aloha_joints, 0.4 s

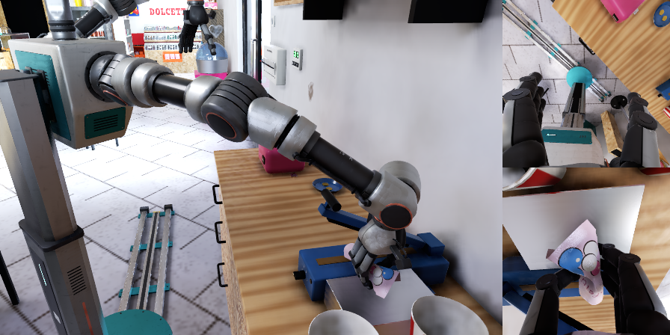R joints 46 94 -102 39 -33 64 -32, 233 -885 1016, 7 8 -99, -77 64 0, 4, tips 0 -7 143, 23 15 149, 0 15 145, -23 12 147. L joints 125 1 -99 67 -54 97 -25, 478 -76 1425, 0 0 -100, 0 -100 0, 126, tips 0 76 145, 23 -74 147, 0 -74 147, -23 -74 147. Torso joints 872. Base. Camera -381 -1055 1536, 69 59 -41, 65 -76 0
[2.188, 0.017, -1.727, 1.168, -0.950, 1.690, -0.432, 1.00, 0.000, 0.076, 0.145, 0.023, -0.074, 0.147, 0.000, -0.074, 0.147, -0.023, -0.074, 0.147, 0.797, 1.637, -1.785, 0.675, -0.579, 1.121, -0.564, 0.03, 0.000, -0.007, 0.143, 0.023, 0.015, 0.149, 0.000, 0.015, 0.145, -0.023, 0.012, 0.147, 0.872, 0.000, 0.000, 0.000]

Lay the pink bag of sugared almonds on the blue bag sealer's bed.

[2.187, 0.018, -1.727, 1.168, -0.949, 1.689, -0.431, 1.00, 0.000, 0.076, 0.145, 0.023, -0.074, 0.147, 0.000, -0.074, 0.147, -0.023, -0.074, 0.147, 0.803, 1.550, -1.732, 0.604, -0.702, 1.103, -0.485, 0.00, 0.000, 0.002, 0.138, 0.023, 0.014, 0.148, 0.000, 0.004, 0.141, -0.023, 0.010, 0.146, 0.872, 0.000, 0.000, 0.000]
